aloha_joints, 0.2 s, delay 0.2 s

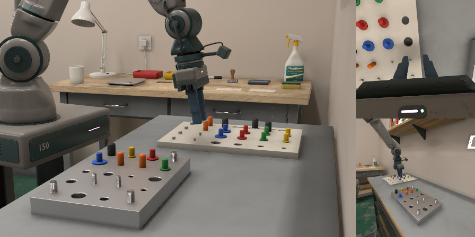R joints -31 23 -21 121 14 28 -8, 506 102 80, 18 2 -98, 15 -99 1, 31. Torso joints 514. Camera 941 -878 315, -44 87 -22, 89 45 0
[-0.542, 0.395, -0.360, 2.110, 0.251, 0.491, -0.139, 0.28, 0.514]

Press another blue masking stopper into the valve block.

[-0.692, 0.499, -0.382, 1.966, 0.269, 0.542, 0.001, 0.28, 0.514]
